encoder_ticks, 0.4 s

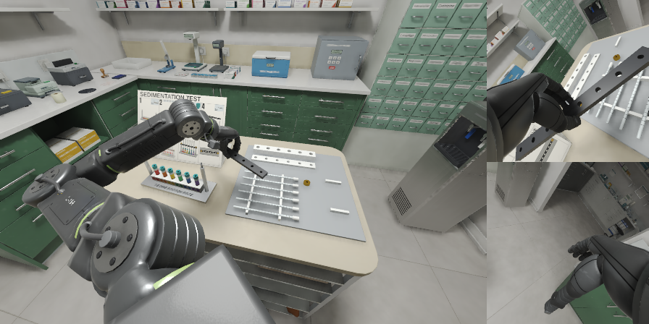R joints 4 124 5 133 83 -64 82, 416 -340 1117, 0 0 -100, 88 -48 0, 81, tips 13 -10 103, 18 89 104, 3 90 105, -11 90 102, -24 88 86. L joints 118 123 -101 135 73 -67 22, 342 457 1048, 15 1 -99, -98 -15 -15, 21, tips 13 -22 105, 18 -55 106, 3 -55 105, -8 -34 56, -18 -33 50. Torso joints 723. Base. Head 54 41. Camera 102 69 1402, 45 61 -65, 80 -59 0
2097,3454,2106,3564,2993,1317,2980,81,13,-10,103,18,89,104,3,90,105,-11,90,102,-24,88,86,3390,3451,904,3579,2875,1284,2298,21,13,-22,105,18,-55,106,3,-55,105,-8,-34,56,-18,-33,50,723,0,0,2048,2657,2513

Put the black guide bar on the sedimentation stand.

2097,3453,2106,3565,2991,1317,2981,81,13,-10,103,18,89,104,3,90,105,-11,90,102,-24,88,86,3276,3619,1058,3540,2919,1280,2252,6,12,-28,104,17,-52,105,3,-52,105,-8,-34,56,-18,-32,50,724,0,0,2048,2657,2513
